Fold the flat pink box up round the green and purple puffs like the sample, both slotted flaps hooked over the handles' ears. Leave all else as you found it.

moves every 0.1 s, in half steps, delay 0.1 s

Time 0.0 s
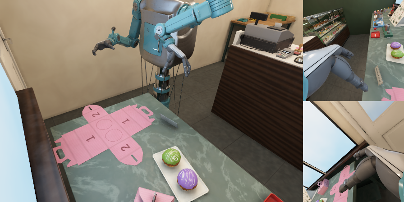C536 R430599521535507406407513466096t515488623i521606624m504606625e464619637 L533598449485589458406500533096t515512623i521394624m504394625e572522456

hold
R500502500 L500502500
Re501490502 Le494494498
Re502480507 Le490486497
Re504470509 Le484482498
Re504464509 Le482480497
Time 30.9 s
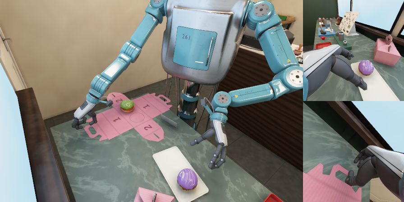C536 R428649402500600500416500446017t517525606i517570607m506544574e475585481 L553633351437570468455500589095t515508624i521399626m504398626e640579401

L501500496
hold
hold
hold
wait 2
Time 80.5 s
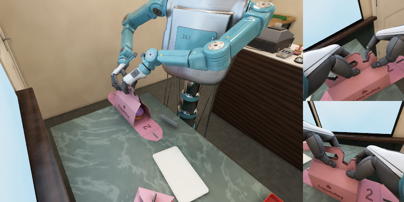C536 R466626457538572442420494441017t517529624i521561625m504563625e468566567 L475623445482595525581500559009t515467624i521442625m504443626e564560410

Rt498500500 Lt503472488i499520491m501511494
Rt499499500i500505500m500503500 Li499516493m500508496
Rt499498500 Lt503478490
hold
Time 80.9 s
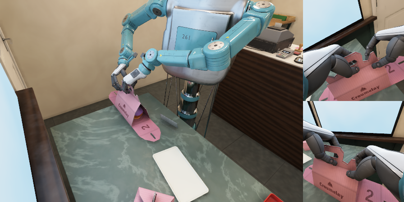C536 R466627457538572442420494441020t515529624i521564625m504564625e468567567 L475623445482595525581500559000t516461622i523448624m504447624e564560410

hold
hold
hold
hold
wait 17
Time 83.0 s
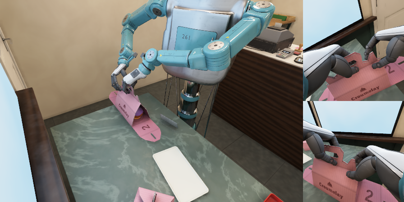C536 R466627457538572442420494441022t515528624i521565625m504566625e468567567 L475623445482595525581500559000t515461622i522447624m503447624e564560410

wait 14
Li498515493
hold
hold
hold
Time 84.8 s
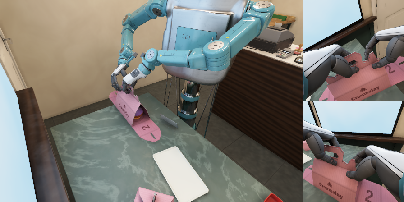C536 R466627457538572442420494441022t515528624i521565625m504566625e468567567 L475623445482595525581500559000t515461622i522448624m503447624e564560410

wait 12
Li497516492m501508496
hold
hold
hold
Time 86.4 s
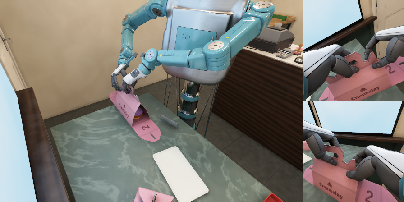C536 R466627457538572442420494441023t515528624i521565625m504566625e468567567 L475623445482595525581500559000t516461623i524448624m504447624e564560410

hold
Rt500500501
hold
hold
hold
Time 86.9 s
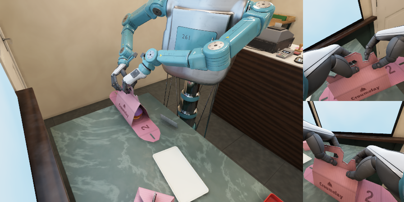C536 R466627457538572442420494441023t515527625i521565625m504566625e468567567 L475623445482595525581500559000t516461623i525448624m504447624e564560410

Rt501501500
Lt504478490i495517491
hold
hold
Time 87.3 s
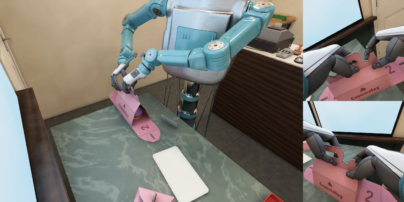C536 R466627457538572442420494441023t515528625i521565625m504566625e468567567 L475623445482595525581500559000t516461623i523448624m504447624e564560410

Li498516492
Rt500500499
hold
Li500515493
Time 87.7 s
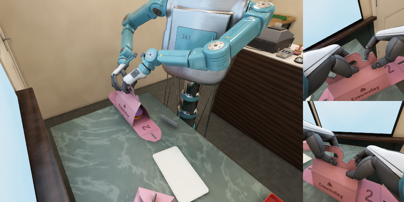C536 R466627457538572442420494441022t516528624i521565625m504566625e468567567 L475623445482595525581500559000t515461622i519448624m504447624e564560410

hold
hold
hold
Lt504478490i503514493m501506497
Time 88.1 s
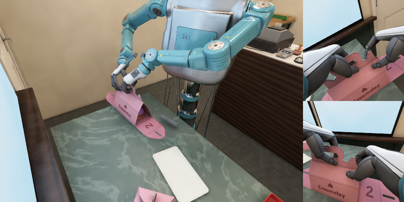C536 R466627457538572442420494441023t516528624i521565625m504566625e468567567 L475623445482595525581500559000t515461622i517448624m504448623e564560410

hold
hold
Lt502478490i501516493m500505497
hold
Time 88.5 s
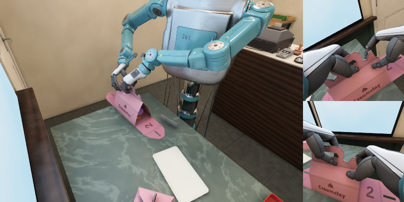C536 R466627457538572442420494441023t516528624i521565625m504566625e468567567 L475623445482595525581500559000t516461622i519447624m504448624e564560410

hold
Lt502477490i501518492m501507497
hold
Rt499498500i500502500m500502500
R493498510
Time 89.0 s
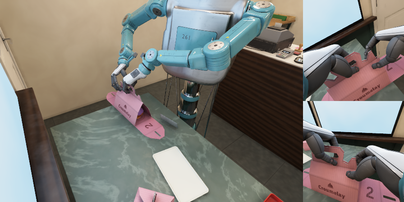C536 R466627457538572442420494441023t516528624i521565625m504566625e468567567 L475623445482595525581500559000t516461623i519448624m505448624e564560410

R484494527m500502500
R471494544
R463496558498502501500
R457512571497508503500
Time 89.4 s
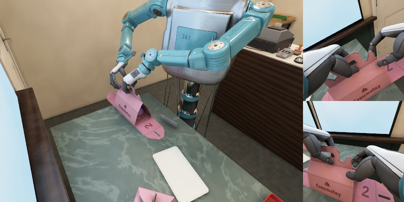C536 R462626464538572441420494441026t515526624i521567625m504568625e470561572 L475623445482595525581500559000t516461623i519448624m505448624e564560410

R455532579496514505500
R454546581496516505500
R456552581496518507500
R457552579494520507500
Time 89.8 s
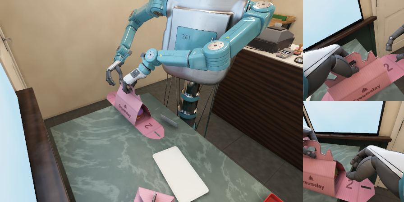C536 R452632480530571436415490449027t515526624i521567625m504568625e484564579 L475623445482595525581500559000t516461623i519448624m505448624e564560410

R457554579494520507500
R457556577496518507500e562546495
R461560572496518505500
R473564551496518505500
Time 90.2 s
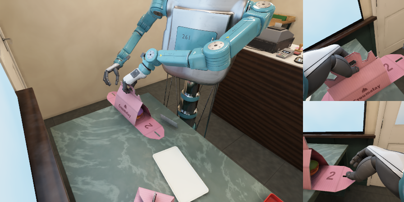C536 R442644497517570430409483461027t515526624i521567625m504568625e497574579 L475623445482595525581500559000t516461623i519448624m505448624e564560410

R487568525496518505500
R498562506496514505500
R502550499499510504500
R503530497 Lt501477489m500507497
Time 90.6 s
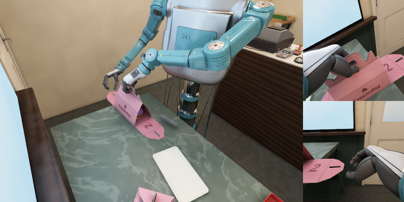C536 R439657501507568427406479472027t515526624i521567625m504568625e504585571 L475623445482595525581500559000t516461623i519448624m505448624e564560410

R502512499
R500502500
hold
hold
hold
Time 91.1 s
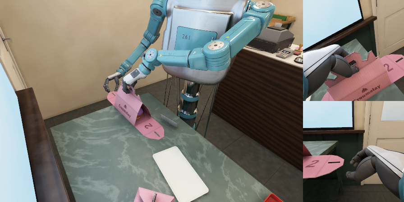C536 R439660501505568427406479474027t515526624i521567625m504568625e505586570 L475623445482595525581500559000t515461623i519448624m505448624e564560410

hold
L500498500
R502498501
hold
hold
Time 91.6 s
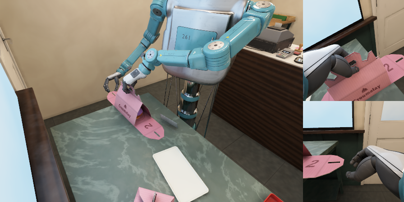C536 R440660501505568427406479474027t515526624i521567625m504568625e505586570 L475623445482595525581500559000t515461623i519448624m505448624e564560410

hold
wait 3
Lt500477490i500518491
hold
hold
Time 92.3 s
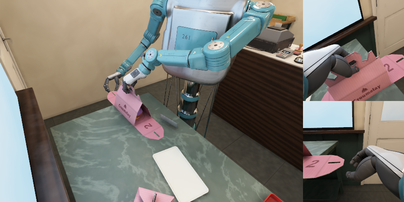C536 R440660501505568427406479474027t515526624i521567625m504568625e505586570 L475623445482595525581500559000t515461623i522448624m505448625e564560410

Li497515493
Lt500476489i497513494
hold
hold
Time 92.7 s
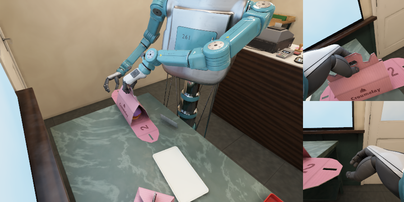C536 R440660501505568427406479474027t515526624i521567625m504568625e505586570 L475623445482595525581500559000t515462623i525449624m505447625e564560410

hold
hold
Lt502476489i494512494m500509495
hold
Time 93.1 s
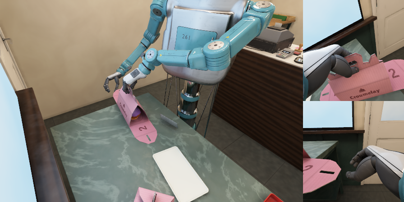C536 R440660501505568427406479474027t515526624i521567625m504568625e505586570 L475623445482595525581500559000t514461623i524449624m505447625e564560410

hold
Lt505477490i500516492
hold
Li502517491
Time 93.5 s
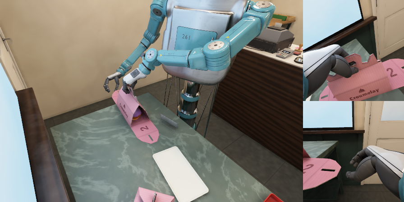C536 R440660501505568427406479474027t515526624i521567625m504568625e505586570 L475623445482595525581500559000t512461623i517449624m504447625e564560410

hold
hold
hold
hold
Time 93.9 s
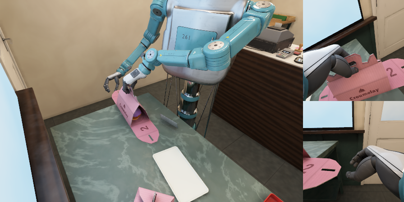C536 R440660501505568427406479474027t515526624i521567625m504568625e505586570 L475623445482595525581500559000t512461623i519449624m504447625e564560410

hold
hold
Lt507476489i501516492
hold
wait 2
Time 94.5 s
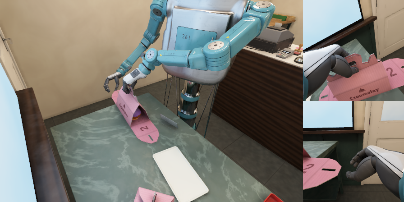C536 R440660501505568427406479474027t515526624i521567625m504568625e505586570 L475623445482595525581500559000t513461623i520449624m504447625e564560410

hold
Li499515492
hold
Li498514493
Li496512494
hold
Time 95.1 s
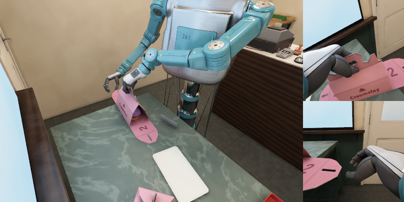C536 R440660501505568427406479474027t515526624i521567625m504568625e505586570 L475623445482595525581500559000t514461623i522449624m504447625e564560410

Li499515493
hold
hold
hold
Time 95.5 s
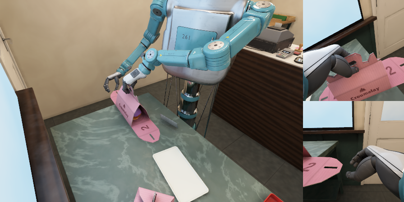C536 R440660501505568427406479474027t515526624i521567625m504568625e505586570 L475623445482595525581500559000t514461623i521448624m504447625e564560410

hold
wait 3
Lt506477490
hold
R502502501500502500500 L502500501
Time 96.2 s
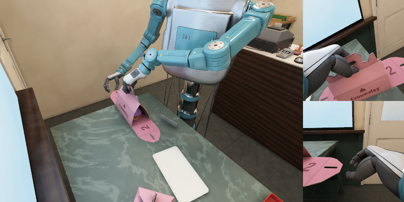C536 R440660501505568427406479474027t515526624i521567625m504568625e505586570 L475623445482595525581500559000t514461623i521448624m504447625e564560410

R517506499500506500500 L509502505
R535512495500510500500 L514506508498500501500e511518499
R546514486500510500500 L512514508495500505500e511528505
R544512475500510500500 L505524505490500506500t505482493i499512494m500507496e509532513
